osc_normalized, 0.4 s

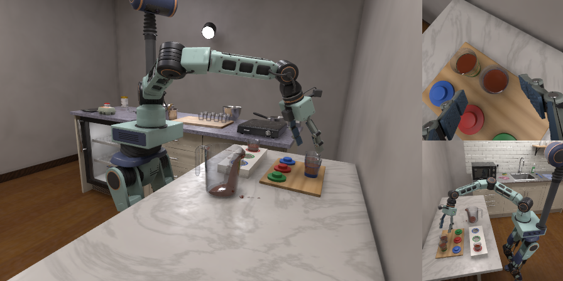R 711 43 138, 32 38 -87, 76 -65 0, 86. Base. Camera 761 -850 351, -43 87 -25, 89 45 4

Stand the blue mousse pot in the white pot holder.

[0.017, -0.007, -0.003, 0.000, 0.000, 0.000, -0.25, 0.000, 0.000, 0.000]
